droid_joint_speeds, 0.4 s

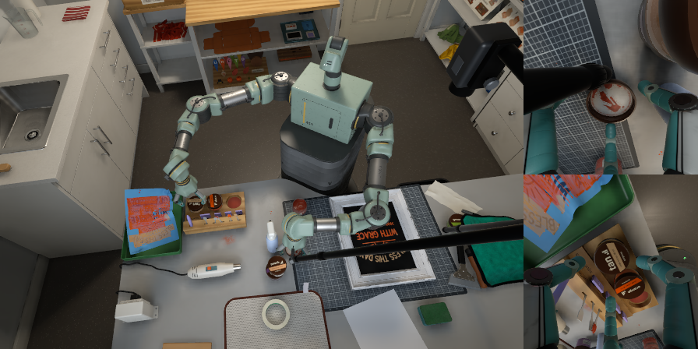R joints 95 42 -97 68 -119 106 16, 600 -343 110, 0 0 -100, -92 39 0, 83, tips 0 -49 146, 43 24 147, -43 25 147. L joints 74 25 -79 84 -141 113 -17, 550 125 18, 0 0 -100, 79 -62 0, 88, tips 0 52 147, 45 -26 146, -45 -26 147. Torso joints 265. Base. Camera 945 308 1280, -43 -33 -84, -52 85 -7

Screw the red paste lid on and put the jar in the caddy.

[0.00, 0.00, 0.00, 0.00, 0.00, 0.00, 0.00, 0.41, 0.000, 0.000, 0.000, 0.000, 0.000, 0.000, 0.000, 0.000, 0.000, -0.01, 0.00, 0.03, 0.00, -0.03, 0.03, -0.02, 0.55, 0.000, -0.032, -0.012, -0.026, 0.015, -0.013, 0.026, 0.015, -0.010, -0.001, 0.000, 0.000, 0.000]
